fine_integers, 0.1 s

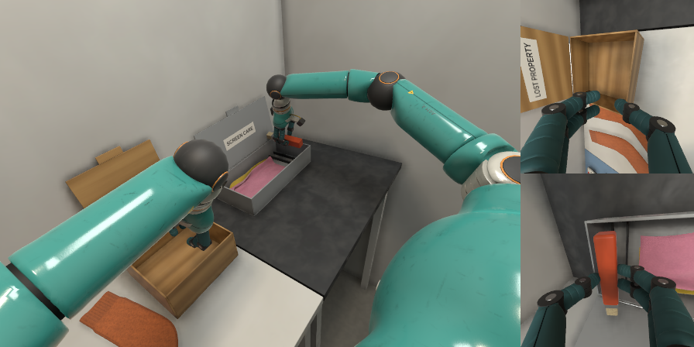R 718 -309 920, 23 -33 -92, -15 92 -36, 22, tips 0 -18 144, 12 21 146, -12 21 146. L 485 220 1003, 50 10 -86, -84 -16 -51, 20, tips 0 19 146, 12 -18 147, -12 -18 147. Base. Camera 80 317 1392, 65 -49 -57, -66 -75 -11
71753,-30918,92013,-2790,28820,-5228,2160,0,-1801,14383,1152,2050,14641,-1151,2087,14625,48457,21981,100296,-20751,17107,-4684,1981,0,1907,14558,1152,-1786,14682,-1152,-1781,14657,0,0,0

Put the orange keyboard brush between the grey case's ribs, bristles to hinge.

71651,-30959,91436,-2779,28816,-5227,663,0,-645,13968,1151,969,14319,-1152,1009,14300,48464,21948,100292,-20748,17108,-4682,1973,0,1903,14563,1152,-1775,14687,-1151,-1770,14662,1,-9,3
